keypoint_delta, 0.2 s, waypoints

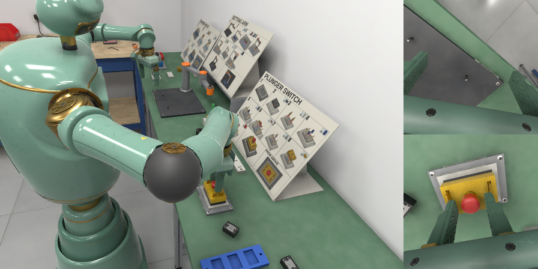R 66 566 587, 0 100 0, -28 0 96, 37. L -233 510 1227, 1 100 0, -69 0 73, 110. Base. Camera 1537, 2 56 83, 100 -4 0

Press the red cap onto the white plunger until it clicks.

R499498500502501495500501504 L500500500 B500500500
